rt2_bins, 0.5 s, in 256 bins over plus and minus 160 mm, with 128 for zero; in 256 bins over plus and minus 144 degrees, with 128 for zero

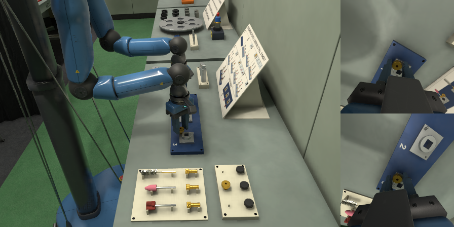R 348 -271 53, 0 0 -100, 92 39 0, 32. L 417 -21 51, 0 0 -100, 100 7 0, 31. Base. Camera 131 -1085 707, 18 80 -57, 97 -25 -5

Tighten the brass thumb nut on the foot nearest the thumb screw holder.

0 128 128 128 128 128 151 255 128 128 129 128 128 132 254 128 128 128
